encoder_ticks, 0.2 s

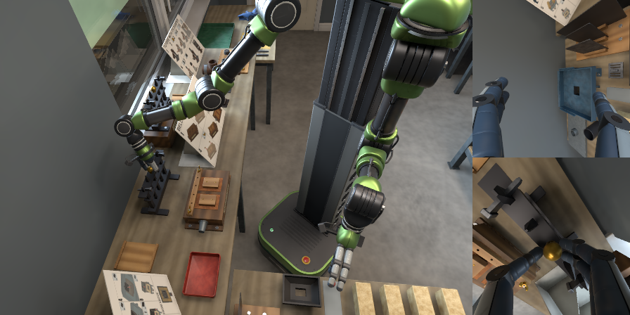R joints 30 37 48 29 -105 57, 592 -462 197, 1 -8 -100, 10 -99 8, 25, tips 0 -21 145, 12 21 146, -12 22 147. L joints 21 -15 131 4 -100 3, 469 358 335, 78 28 -56, -50 -27 -83, 126, tips 0 75 145, 12 -74 147, -12 -74 147. Torso joints 832. Base. Camera 826 420 1214, -40 -50 -77, -73 68 -6
2386,2466,2592,2383,859,2697,25,0,-21,145,12,21,146,-12,22,147,2286,1880,3538,2089,910,2084,126,0,75,145,12,-74,147,-12,-74,147,832,0,0,2048

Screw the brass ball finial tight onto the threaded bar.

2358,2537,2466,2206,766,2325,25,0,-20,144,12,20,146,-12,22,147,2286,1880,3538,2089,909,2083,126,0,75,145,12,-74,147,-12,-74,147,832,0,0,2048
